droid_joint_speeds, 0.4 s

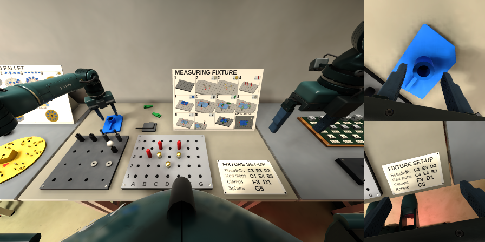R joints 112 75 -88 125 -71 106 -127, 332 -306 243, 0 0 -100, 0 -100 0, 110. L joints 88 42 -99 54 -84 81 -134, 588 380 59, 0 -1 -100, 56 -83 1, 56. Torso joints 397. Base. Head 0 44. Camera 111 0 479, 72 0 -69, 0 -100 0

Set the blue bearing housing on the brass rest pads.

[0.00, 0.00, 0.00, 0.00, 0.00, 0.00, 0.00, 0.00, -0.02, 0.00, 0.00, 0.00, 0.00, -0.02, 0.00, 0.49, 0.000, 0.000, 0.000, 0.000, 0.00, 0.00]
